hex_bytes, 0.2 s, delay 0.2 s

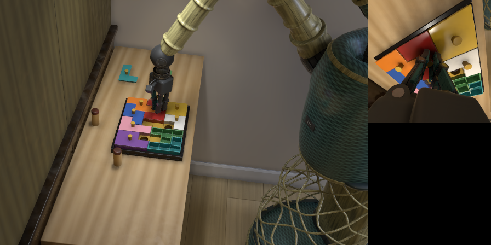R -7 1236 1520, -1 100 0, 63 1 -77, 12. Camera 1291, 5 65 76, 100 -7 0

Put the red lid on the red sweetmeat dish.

80280E7F9800800800C30
